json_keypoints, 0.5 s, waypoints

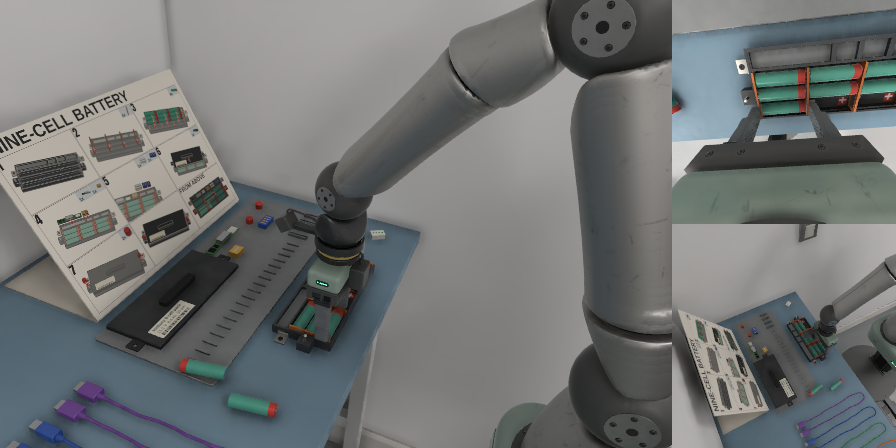R 411 -97 833, 0 0 -100, 0 -100 0, 70. Camera 229 459 1379, 27 -80 -54, -93 -37 8
{"arm": {"points": [410.7, -97.1, 953.4, 410.7, -52.2, 833.4, 410.8, -142.1, 833.4]}}

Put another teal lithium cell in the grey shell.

{"arm": {"points": [414.5, -79.5, 963.4, 422.7, -29.8, 843.4, 406.4, -129.3, 843.4]}}
